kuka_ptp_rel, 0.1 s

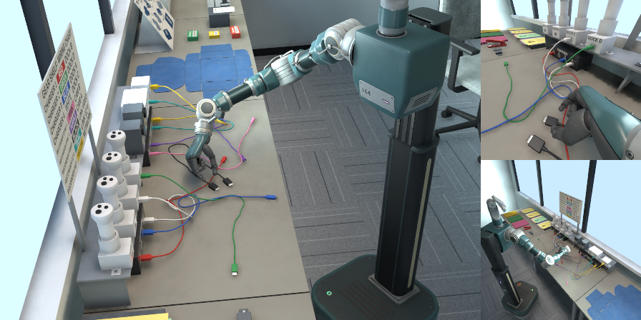R joints -5 54 -2 79 103 -54 -26, 452 -373 44, -8 55 -83, 99 13 0, 19, tips 15 23 124, 15 72 126, 6 43 74, -10 40 66, -22 39 60. Torso joints 734. Base. Camera 1168 1008 1168, -43 -70 -57, -83 55 -5

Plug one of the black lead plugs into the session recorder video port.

PTP_REL {A1 0.35, A2 -0.33, A3 -0.34, A4 -0.33, A5 -0.26, A6 -0.02, A7 -0.46}
GRIP(19.1)
